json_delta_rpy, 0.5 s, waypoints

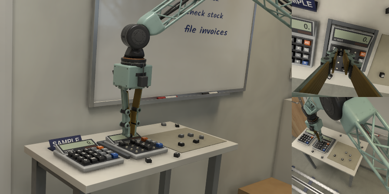R 911 -408 879, -2 0 -100, -100 -7 2, 19. Base. Camera 1763 560 1248, -68 -71 -19, -73 68 8

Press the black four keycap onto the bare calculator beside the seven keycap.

{"arm": {"position": {"x": 24.9, "y": 21.0, "z": -20.5}, "rotation": {"roll": 0.3, "pitch": -1.3, "yaw": -4.3}, "grip": 0.00}, "base": {"forward": 0.1, "left": 0.0, "turn_left": 0.0}}
